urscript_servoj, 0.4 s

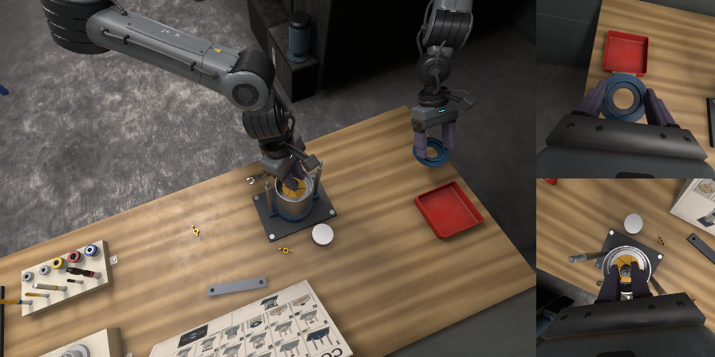R joints 103 17 -113 79 -57 7 -61, 623 -63 196, 25 18 -95, 58 -81 0, 22. L joints 97 51 -123 92 -29 -21 -57, 658 329 128, 64 -3 -77, -5 -100 0, 67. Torso joints 453. Base. Camera 881 -185 821, -41 10 -90, 37 93 -7
servoj([1.7940, 0.3052, -1.9767, 1.3739, -0.9977, 0.1299, -1.0716]) # right
rq_move(196) # right
servoj([1.6851, 0.8866, -2.1497, 1.6011, -0.5066, -0.3591, -0.9987]) # left
rq_move(73) # left
set_torso([0.453])
set_base([0.000, 0.000, 0.0000])

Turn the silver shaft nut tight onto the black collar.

servoj([1.8324, 0.0026, -2.1979, 0.9836, -1.1553, 0.5527, -1.6185]) # right
servoj([1.6850, 0.8863, -2.1490, 1.6026, -0.5064, -0.3597, -0.9975]) # left
rq_move(99) # left
set_base([0.000, 0.000, -0.0005])
